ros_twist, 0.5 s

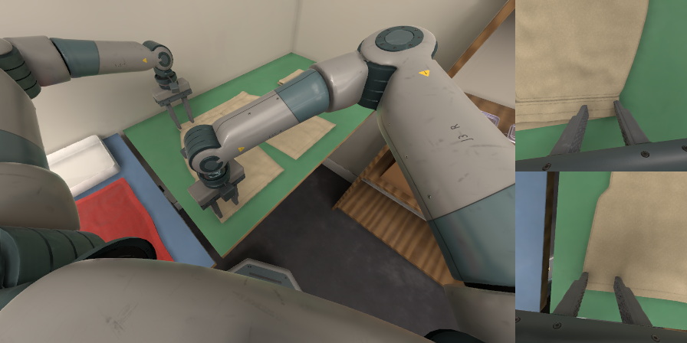R 317 166 21, 1 0 -100, 85 -52 1, 50. L 641 476 21, 0 0 -100, -85 53 0, 50. Base. Head 14 54. Camera 126 21 520, 56 14 -82, 25 -97 0

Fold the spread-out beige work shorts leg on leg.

right_twist: {linear: {x: 0.000, y: 0.000, z: -0.010}, angular: {x: 0.00, y: 0.00, z: -0.02}}
right_gripper: {position: 0.050}
left_twist: {linear: {x: -0.001, y: 0.001, z: -0.015}, angular: {x: 0.00, y: 0.00, z: 0.00}}
left_gripper: {position: 0.050}
cmd_vel: {linear: {x: 0.000, y: 0.000}, angular: {z: 0.000}}
head: {pan: 0.00, tilt: 0.00}
